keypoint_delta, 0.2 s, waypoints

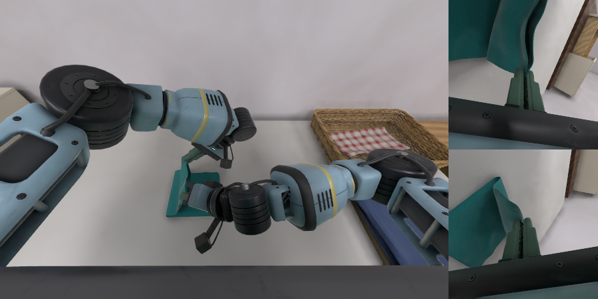R -105 416 180, -74 58 35, -63 -77 -4, 3. L -117 416 313, -78 62 -7, -62 -78 -5, 3. Base. Head 0 50. Camera 544, 0 77 64, 100 0 0

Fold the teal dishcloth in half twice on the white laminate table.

R476494497489487500496493501 L477494498495493498488487498
